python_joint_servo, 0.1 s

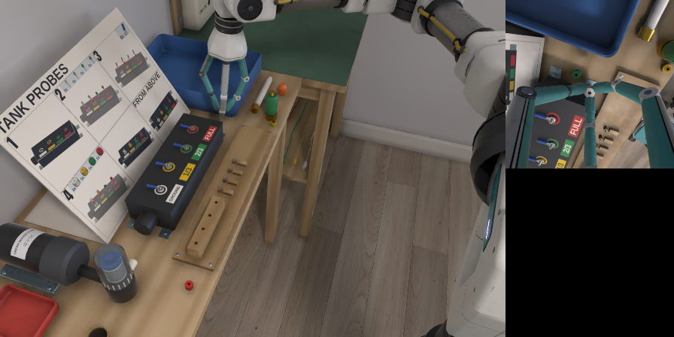R joints 93 58 -83 105 90 -87 -131, 622 -301 72, 7 11 -99, -100 5 -6, 9, tips 0 -11 199, 10 6 199, -9 6 198. Torso joints 263. Base. Camera 204 397 741, 29 -61 -73, -90 -44 1
arm.servo_j([1.619, 1.021, -1.445, 1.830, 1.574, -1.527, -2.291])
arm.gripper.move(0.009)
arm.move_thumb(0.000, -0.011, 0.199)
arm.move_index(0.010, 0.006, 0.199)
arm.move_middle(-0.009, 0.006, 0.198)
torso.move(0.263)
base.move(0.000, 0.000, 0.000)

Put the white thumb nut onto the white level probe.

arm.servo_j([1.654, 0.925, -1.429, 1.887, 1.572, -1.574, -1.944])
arm.gripper.move(0.000)
arm.move_thumb(0.000, 0.003, 0.194)
arm.move_index(-0.006, -0.005, 0.192)
arm.move_middle(0.006, -0.005, 0.192)
